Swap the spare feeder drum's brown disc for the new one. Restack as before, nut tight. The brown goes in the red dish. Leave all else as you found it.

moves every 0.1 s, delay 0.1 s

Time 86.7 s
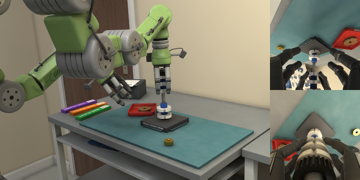C516 R520586543500600500498500400037t518474646i518526646m482526646r482474646e489535474 L485589544562579500499500600065t518540646i518460647m482460647r482540647e396566491

R499518498i503477492m503478492r503523492
R499518498i503477492m503477492r503523492
R499516498i503477492m503477492r503523492
R499512498i503477492m503478492r503523492
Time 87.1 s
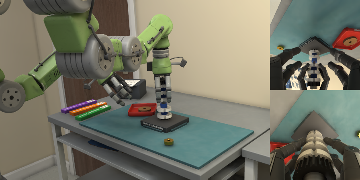C516 R520594543500600500498500400037t518474646i518526646m482526646r482474646e488539473 L485589544562579500499500600065t518540646i518460647m482460647r482540647e396566491

R499507498i503477492m503478492r503523492
Ri503477492m503478492r503523492
Ri503477492m503477492r503523492
Ri503477492m503478492r503523492
Ri503477492m503478492r503523492
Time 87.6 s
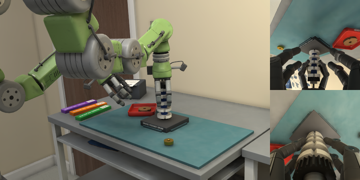C516 R520595543500600500498500400037t518474646i518526646m482526646r482474646e488539473 L485589544562579500499500600065t518540646i518460647m482460647r482540647e396566491

R499501498t500509497i501488497m501488497r501512497
Rt500499500i500499500m500499500r500501500
R499500498500499500500i500501500m500501500r500499500
Rt500499500i500501500m500501500r500499500
R500494498t500499500i500502500m500502500r500499500
R500483498t500498500i500502500m500503500r500498500
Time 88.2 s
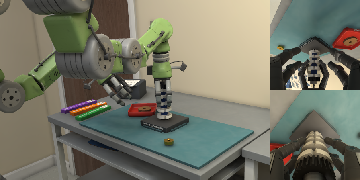C516 R520595543500600500499500400043t519470646i518529647m482528646r482471647e488539473 L485589544562579500499500600065t518540646i518460647m482460647r482540647e396566491

R500469499501501499500t500494500i500507500m500507500r500493500
R499458499i500506500
R499454499500500500500t500497500i500504500r500496500
R500453499
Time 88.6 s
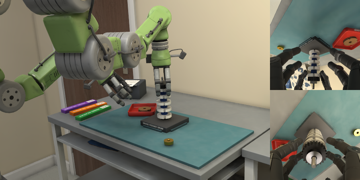C516 R519580543501600501498501400054t519465646i518534647m482534646r482465647e488532473 L485588543562579500499500600065t518540646i518460647m482460647r482540647e396566491

R500458496
R500467491
R501481479
R501495464
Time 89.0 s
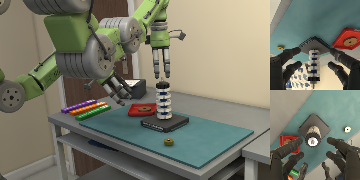C516 R520566539500600501499501400053t519465646i518535647m482534646r482465647e488525471 L485589544562579500499500600065t518540646i518460647m482460647r482540647e396566491

R501511455e492509465
R501524454e491514462 Le501502501
R501535457e491523464 Le502503502
R501543462
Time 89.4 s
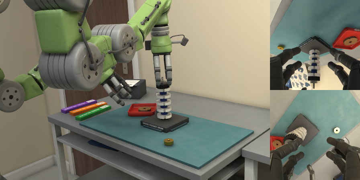C516 R519572524501600501499501400053t519465646i518535647m482534646r482465647e485529459 L485589543562579500500500600065t518540646i518460647m482460647r482540647e396565491

R501544465
R501545465499499500500
R500544465
R500543465
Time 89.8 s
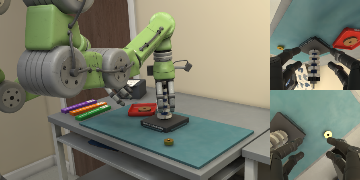C516 R519593507500600501500501400053t519465646i518535647m482534646r482465647e479544442 L485589544562579500500500600065t518540646i518460647m482460647r482540647e397566491

R500537469
R500528476
R500517486
R499508494
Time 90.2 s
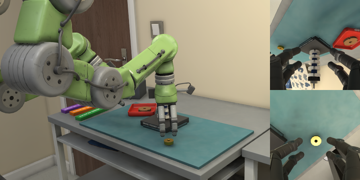C516 R519606497500600500499500400053t519465646i518535647m482534646r482465647e475551434 L485588543562579500499500600065t518540646i518460647m482460647r482540647e397566491

hold
hold
hold
hold
R500506500t500502500i500497500m500498500r500503500
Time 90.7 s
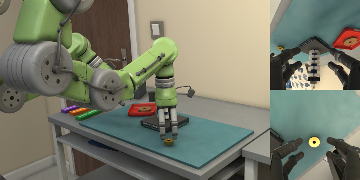C516 R519606497500600500500500400053t519465646i518535647m482534646r482465647e475551434 L485589544562579500499500600065t518540646i518460647m482460647r482540647e397566491

R501513501t500508500i500492500m500492500r500508500
R501517501t500512500i500489500m500489500r500511500
R500516500t500504500i500493499m500493500r500507499
R500512500500500500500t499500500i500499500m500499500r500501500
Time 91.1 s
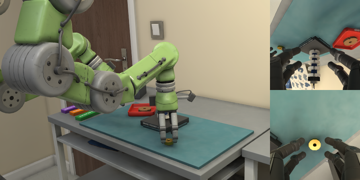C516 R519611498500600500500500400040t519473646i518528647m482528646r482472647e475553435 L485589543562579500499500600065t518540646i518460647m482460647r482540647e397566491

R499508499t500502500i500497500m500497500r500503500
R499504499t500508498i500491498m500491498r500509498
Rt500501500i500498500m500499500r500501500
Rt500502500i500496500m500497500r500504500
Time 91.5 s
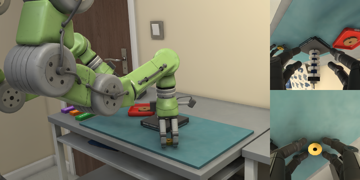C516 R520615498500600500499500400030t519477646i518523646m482523646r482477646e475554435 L485589543562579500499500600065t518540646i518460647m482460647r482540647e397566491

Rt500499501i500503501m500502501r500498501
Ri500499500m500499500r500501500
Ri500503501m500501501r500498501
R500500499r500497501
R500501500i500503501
Rm500502500
Ri500503500
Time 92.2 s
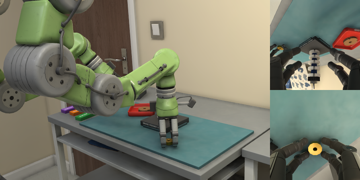C516 R520615498500600500499500400029t519477646i518522647m482522647r482478646e475554435 L485588543562579500499500600065t518540646i518460647m482460647r482540647e397566491

Rr500497500
Rr500497501
Rt500504500i500497500m500496500r500503500
hold
Rt500505500i500496500r500504500
Rt500504500i500496500m500496500r500505500
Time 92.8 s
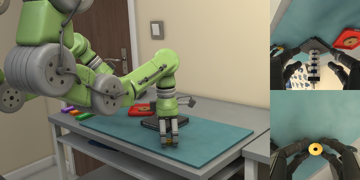C516 R520615498500600500500500400024t518481646i518521646m482521646r482478646e475554435 L485589543562579500499500600065t518540646i518460647m482460647r482540647e397566491

Rt500504500i500496500m500496500
Rt500504500i500496500m500496500r500505500
Rt500504500i500496500m500496500r500505500
Rt500504500i500496500m500496500r500506499
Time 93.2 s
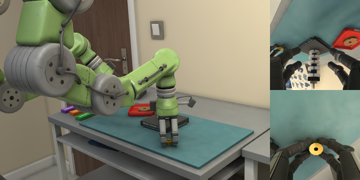C516 R520614498500600500499500400015t519486646i518517646m482516646r482480647e475554435 L485589544562579500499500600065t518540646i518460647m482460647r482540647e397566491

Rt500504500i500496500m500496500r500506499
Rt500505500i500495500m500495500r500507499
Rt500505500i500501500m500495500
Rt500506500m500495500r500505500
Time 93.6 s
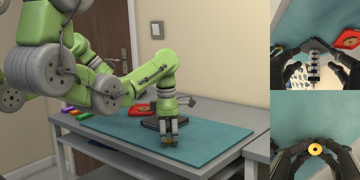C516 R520614498500600500499500400008t519489647i518513647m482513647r482485646e475554435 L485589543562579500499500600065t518540646i518460647m482460647r482540647e397566491

Rt500507499m500494499r500504500
Rm500493499r500505500
Rm500492499r500501500
Rr500499500
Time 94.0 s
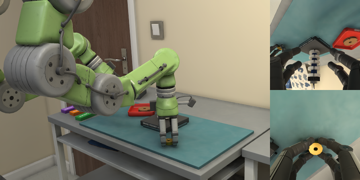C516 R520614498500600500500500400007t519492648i518515647m482513648r482489647e475554435 L485589543562579500499500600065t518540646i518460647m482460647r482540647e397566491

Rm500492499
Rt499506498i500495499m500492497r500506498
Rt499510495i500489496m500486493r500513495
Rt499514493i500484493m500480490r500518492
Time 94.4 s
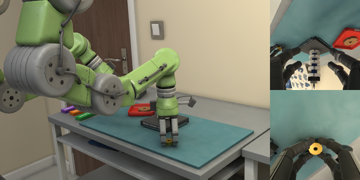C516 R520614498500600500500500400005t520493648i518514646m482512648r482489646e475554435 L485588543562579500499500600065t518540646i518460647m482460647r482540647e397566491

R499496499i500485493
R499484499
R500473502501499500500
R499467506501497500500
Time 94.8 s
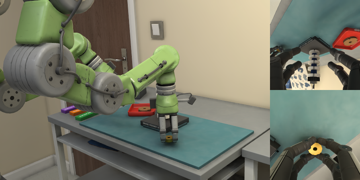C516 R520611498500600500500500400000t521497646i518512645m482506645r482493645e475553435 L485589544562579500499500600065t518540646i518460647m482460647r482540647e397566491

R499462514500494500500
R498458525499490500500
R499456532499487500500
R499456535500486500500
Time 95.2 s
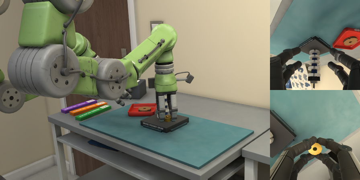C516 R520592507500600500513500401000t522497646i518512645m482506645r482493645e479543443 L485588543562579500499500600065t518540646i518460647m482460647r482540647e397566491

R499456535500486500500
R498456534501485500500
R497458533501482500500
R497463533501477500500
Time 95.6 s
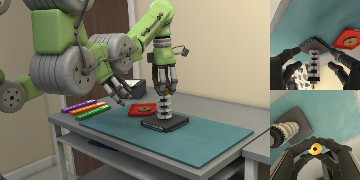C516 R520577521500600500532500405000t522497646i518512645m482506645r482493645e483534453 L485589544562579500499500600065t518540646i518460647m482460647r482540647e397566491

R498472530500472500500
R499483525500469500500
R500492521501467500500
R499497517501467500500
